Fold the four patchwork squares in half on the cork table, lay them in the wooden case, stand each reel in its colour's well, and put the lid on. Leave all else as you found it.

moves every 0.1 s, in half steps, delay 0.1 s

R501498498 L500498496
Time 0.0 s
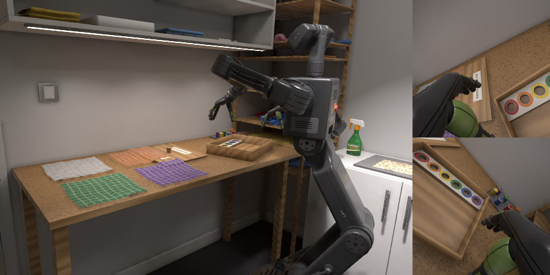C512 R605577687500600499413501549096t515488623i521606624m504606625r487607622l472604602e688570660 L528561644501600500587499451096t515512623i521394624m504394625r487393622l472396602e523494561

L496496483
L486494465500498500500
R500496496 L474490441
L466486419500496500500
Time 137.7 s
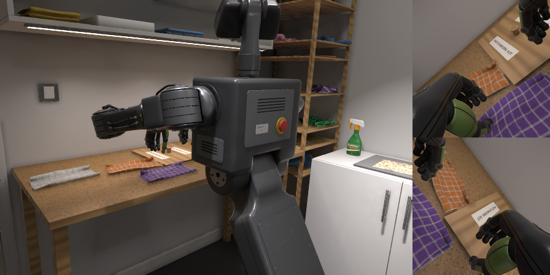C512 R485584597499600500408500540031t515524625i521570625m504570625r487571622l473572609e572567566 L457584560500600500563500422031t515476624i521430625m504430625r487430621l472428609e429541476

R512522420501516498500 L493524436498518499500e466508441
R512522420500516500500 L493522436498518499500e467502439
R513522423498516499500 L492522438500516500500
R509518437498512499500 L493518451500512500500
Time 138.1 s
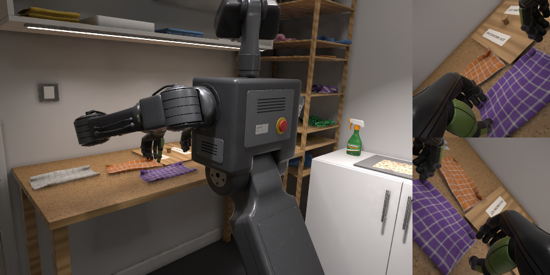C512 R488589580500600501414499551031t515524625i521570625m504570625r487571622l473572609e577575560 L455590546500600500552500414031t515476624i521430625m504430625r487430621l472428609e421543463

R506510457500508500500 L495512466500508500500
R504504479 L497504482
hold
hold
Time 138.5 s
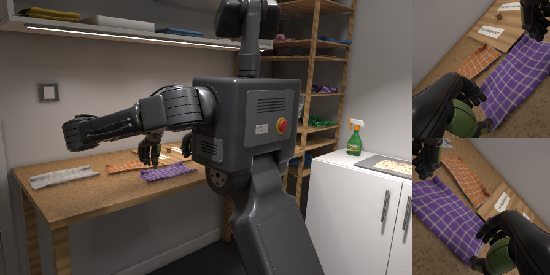C512 R489592570500600501418499557031t515524625i521570625m504570625r487571622l473572609e578578556 L453593539500600500546500411031t515476624i521430625m504430625r487430621l472428609e418544455

hold
L501498498
hold
L503500499
R503498499
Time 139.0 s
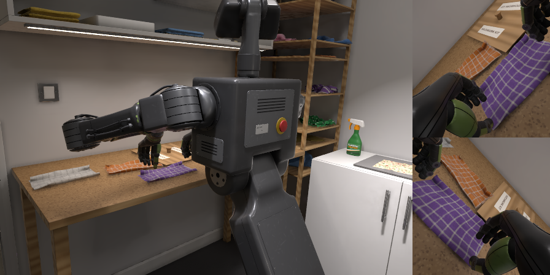C512 R489592570500600500418500557031t515524625i521570625m504570625r487571622l473572609e578578556 L453593539500600500546500411031t515476624i521430625m504430625r487430621l472428609e418544455

hold
hold
hold
R502508497 L502506497
R502518497 L502518497
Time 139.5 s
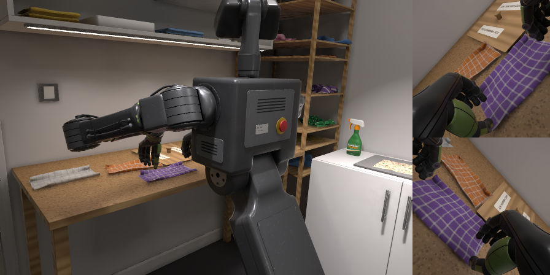C512 R489592570500600500418500557031t515524625i521570625m504570625r487571622l473572609e578578556 L454593539500600500546500411031t515476624i521430625m504430625r487430621l472428609e418545455

R501528498 L502528497
R500536500 L502534497
R501538498 L502536497
R501536498 L501536498
